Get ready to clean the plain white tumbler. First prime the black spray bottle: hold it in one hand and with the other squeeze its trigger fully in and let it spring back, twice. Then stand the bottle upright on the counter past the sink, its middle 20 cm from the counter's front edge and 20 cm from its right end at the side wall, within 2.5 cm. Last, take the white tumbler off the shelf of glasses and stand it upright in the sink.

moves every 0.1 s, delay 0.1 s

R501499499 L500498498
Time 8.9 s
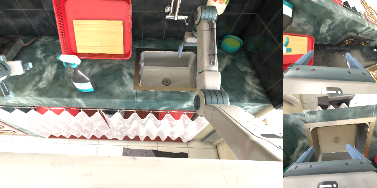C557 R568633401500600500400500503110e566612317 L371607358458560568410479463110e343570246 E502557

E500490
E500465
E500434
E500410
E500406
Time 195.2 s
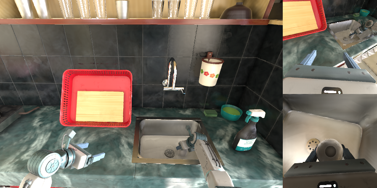C529 R571694422484585550595500531070e572625307 L451629363543557570585500448092e410651253 E502529

R500500498
R500501498
R500502498
R500502498500501500522
hold
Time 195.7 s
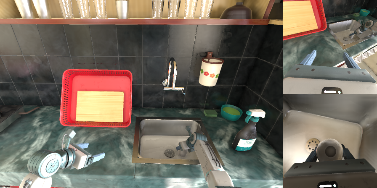C529 R571694422484585550595500531070e572624307 L451629363543557570585500448092e410651253 E502529

hold
hold
hold
R501495498
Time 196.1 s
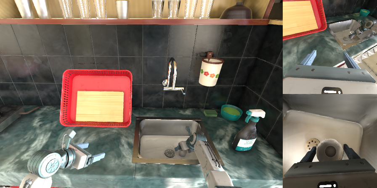C529 R571695422484585550595500531092e572624307 L451629363543557570585500448092e410651253 E502529

R501491496
R502483494
R503476491
R504467489
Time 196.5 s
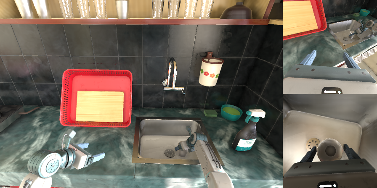C529 R571693421484585550595500531092e572626305 L451629363543557570585500448092e410651253 E502529

R504461487
R504456486
R504453486
R504449486
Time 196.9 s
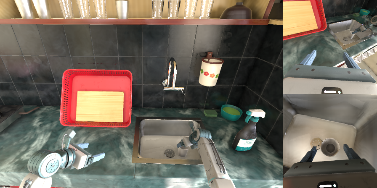C529 R573680417484585550595500530092e573632299 L451629363543557570585500448092e410651253 E502529

R504445486
R504444486
R504444487
R504451489
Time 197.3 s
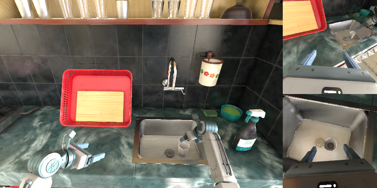C529 R574662413484585551595500530092e576634296 L451629363543557570585500448092e410651253 E502529

R503458491
R502470493
R501480495
R501490497
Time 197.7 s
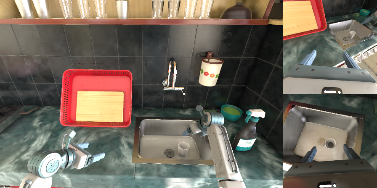C529 R575647410484585551595500530092e578633297 L451629363543557570585500448092e410651254 E502529

hold
hold
hold
hold
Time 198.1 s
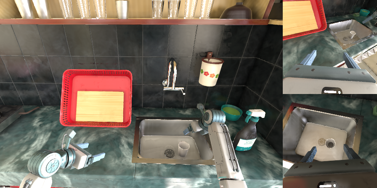C529 R575645409484585550595500531092e578632297 L451629363543557570585500448092e410651254 E502529

hold
hold
hold
hold
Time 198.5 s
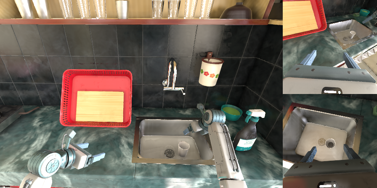C529 R575645409484585550595500531092e578632297 L451629363543557570585500448092e410651253 E502529

hold
hold
hold
hold
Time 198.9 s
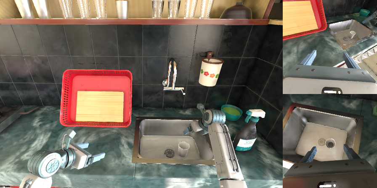C529 R575645409484585550595500531092e578632298 L451629363543557570585500448092e410651254 E502529

done
